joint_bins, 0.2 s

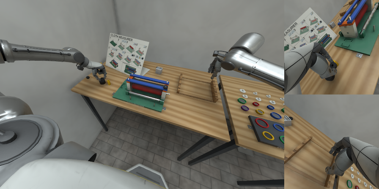R joints 73 54 -63 99 56 -76 63, 758 -196 181, 0 0 -100, 100 0 0, 50, tips 13 18 134, 25 84 135, 6 84 135, -11 84 131. L joints 77 100 -96 109 108 -29 -15, 570 511 89, 0 0 -100, -87 50 0, 11, tips 15 -30 134, 17 -67 135, 7 -48 68, -11 -47 60. Torso joints 693. Base. Camera 130 30 541, 64 24 -73, 35 -94 0

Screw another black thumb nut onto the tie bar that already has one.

128 128 128 128 128 128 128 122 128 128 128 128 128 128 128 128 128 128 128 128 136 124 133 142 118 120 140 0 128 128 128 128 128 128 128 128 128 128 128 128 128 128 128 128
